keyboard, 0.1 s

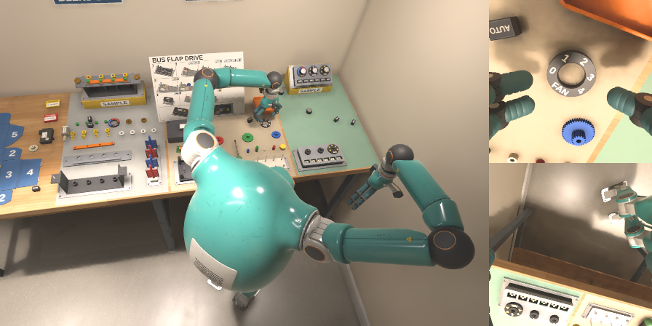R 513 972 534, 0 100 0, -84 0 -55, 126, tips 0 -75 146, 12 74 147, -12 74 147. L 199 1169 1044, 0 100 0, 89 1 45, 58, tips 0 38 136, 12 -37 137, -12 -37 137. Base. Camera 1217, 7 83 55, 100 -8 0

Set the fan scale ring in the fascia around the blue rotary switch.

L> d1 f8 s1 x1
